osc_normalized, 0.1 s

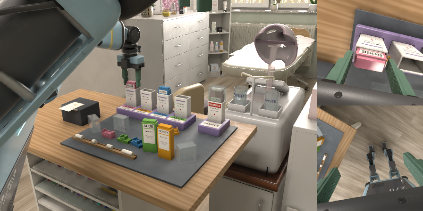R 431 33 506, 0 0 -100, 0 -100 0, 110. L 372 790 140, -1 0 -100, 73 -68 -1, 58. Base. Camera 288 -479 534, 14 92 -37, 99 -17 -4

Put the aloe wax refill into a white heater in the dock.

[0.000, 0.000, 0.000, 0.000, 0.000, 0.000, -1.00, 0.000, 0.001, 0.049, 0.000, 0.000, 0.000, -0.05, 0.000, 0.000, 0.000]
